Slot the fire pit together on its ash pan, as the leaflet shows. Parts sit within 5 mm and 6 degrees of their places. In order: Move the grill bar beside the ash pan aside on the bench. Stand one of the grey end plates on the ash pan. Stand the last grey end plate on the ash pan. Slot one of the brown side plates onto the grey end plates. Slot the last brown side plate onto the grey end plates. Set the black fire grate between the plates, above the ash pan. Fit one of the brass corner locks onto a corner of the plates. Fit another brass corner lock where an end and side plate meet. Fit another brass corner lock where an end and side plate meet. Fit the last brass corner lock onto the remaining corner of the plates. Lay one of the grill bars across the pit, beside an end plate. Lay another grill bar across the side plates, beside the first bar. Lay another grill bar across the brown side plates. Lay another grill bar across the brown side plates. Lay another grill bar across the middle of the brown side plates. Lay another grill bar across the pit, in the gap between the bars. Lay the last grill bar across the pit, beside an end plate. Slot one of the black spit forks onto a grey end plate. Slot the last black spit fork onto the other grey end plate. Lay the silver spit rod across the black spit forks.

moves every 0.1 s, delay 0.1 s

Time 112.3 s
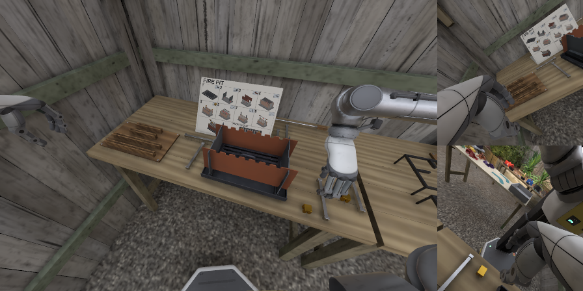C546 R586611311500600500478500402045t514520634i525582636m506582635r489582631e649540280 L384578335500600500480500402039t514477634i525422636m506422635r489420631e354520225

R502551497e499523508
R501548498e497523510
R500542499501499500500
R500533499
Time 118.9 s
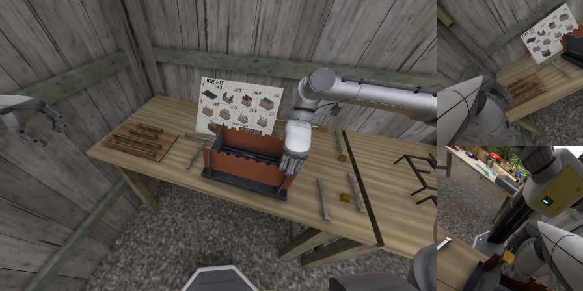C546 R562606326501600499465499406022t515531634i525569636m506570636r489564631e636548303 L384579335500600500480500402039t514477634i525422636m506422635r489420631e354520225

Rt500499500
Rt500498500i500501499r500502500
Rm500501500r500502500
Rt499493501i500505500m500505500r500506500
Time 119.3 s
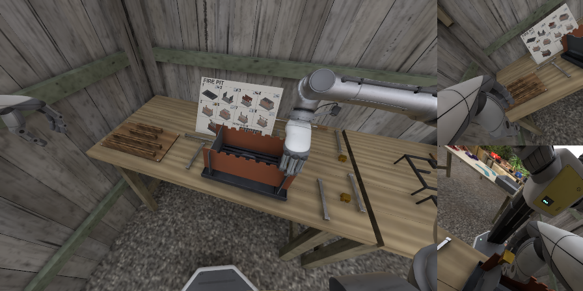C546 R562606326501600499465499406024t515531633i526571635m506572636r489565631e636548303 L384579335500600500480500402039t514477634i525422636m506422635r489420631e354520225

Rt498488501i500509500m500509499r500510500
Rt497483501i499510500m500509499r500510500
Rt497482501i499506500r500511500
Rt497483501m500502500r500508500
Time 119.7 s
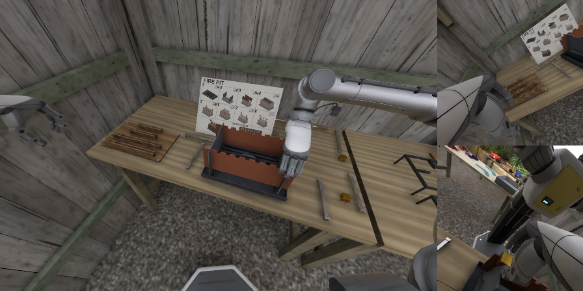C546 R562606326501600499465499406040t514524633i525581635m507581635r489576631e636548303 L384578335500600500480500402039t514477634i525422636m506422635r489420631e354520225

Rt498486501
hold
hold
R501497500t499493500
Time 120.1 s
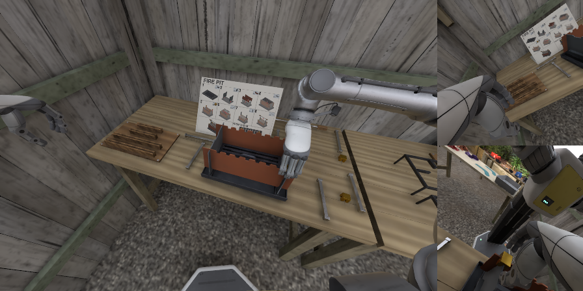C546 R562606326501600499465499406050t513515634i525582635m507582635r489582631e636548303 L384579335500600500480500402039t514477634i525422636m506422635r489420631e354520225

R501487500t499494500
R507476499t501504500
R517471497500501500500t501509500
R528482496t501509500
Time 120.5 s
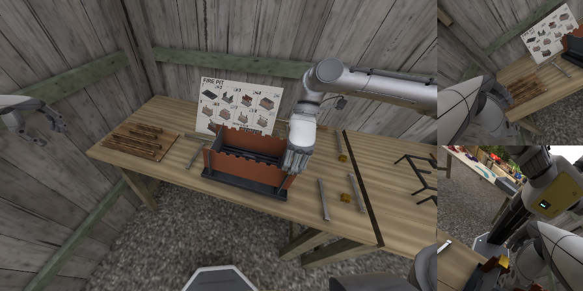C546 R564600326501600498465499406053t512512634i525582635m507582635r489582631e637545301 L384579335500600500480500402039t514477634i525422636m506422635r489420631e354520224

R539504496500501500500
R545520496e517498473
R547526497500501500500
R547526497t500501500
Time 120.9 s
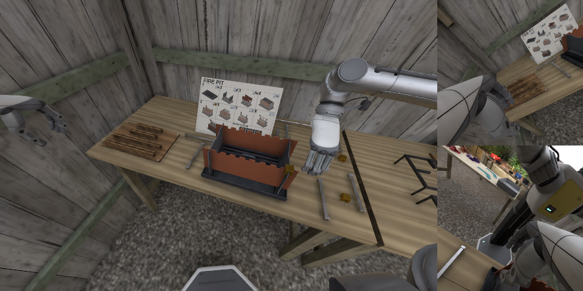C546 R580602325500600498463499407047t513519634i525582635m507582635r489582631e644542291 L384578335500600500480500402039t514477634i525422636m506422635r489420631e354520225

R546526496501501500500
R546526495501502499500
R545526495
R545525496501501499500
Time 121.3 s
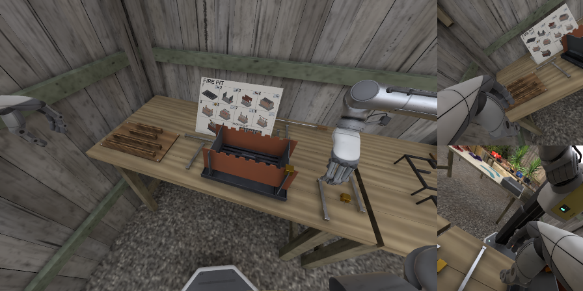C546 R600614323500600499461499408046t514520634i525582635m507582635r489582631e649542280 L384579335500600500480500402039t514477634i525422636m506422635r489420631e354520225

R546526497501501500500
R546526497
R545527496501501499500
R539529496e502505496
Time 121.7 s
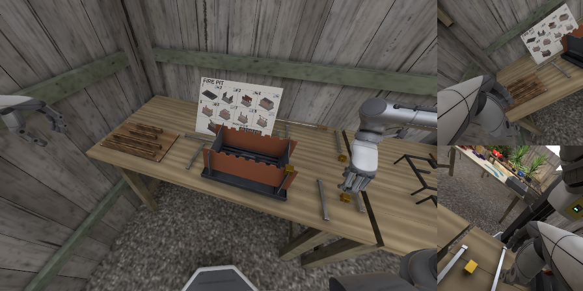C546 R619625322499600499460499408046t514520634i525582635m507582635r489582631e652543273 L384579335500600500480500402039t514477634i525422636m506422635r489420631e354520225

R530533497501501499500e500508503
R519532499e500514505
R509527499e499514507
R502518499e499511506
